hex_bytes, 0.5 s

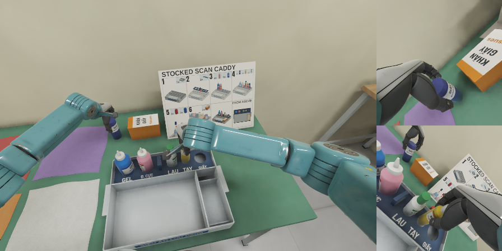R -12 510 346, 2 100 1, -26 0 96, 25, tips 14 25 125, 21 66 125, 4 64 126. L -332 558 501, -1 100 0, 17 0 -98, 66, tips 15 -6 124, 21 -88 125, 4 -88 125. Base. Head 0 49. Camera 647, 0 75 66, 100 0 0

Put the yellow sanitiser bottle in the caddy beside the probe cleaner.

7FE7FB88E80B7EC800E458008008008008008008008008008008008008008008004D6800800800800800800800800800800800800800800
